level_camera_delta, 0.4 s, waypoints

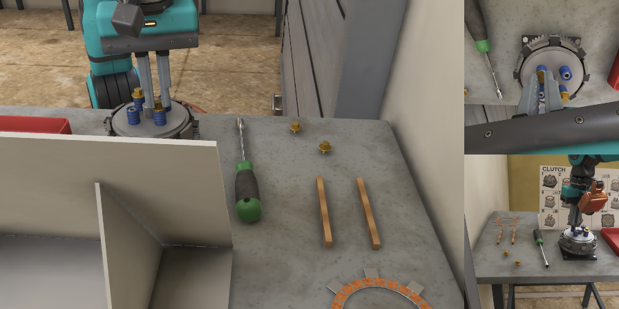R -98 274 482, 0 100 0, -98 0 -20, 9. Camera 391, 0 61 79, 100 0 0

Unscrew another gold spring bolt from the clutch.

R500500500500517500515
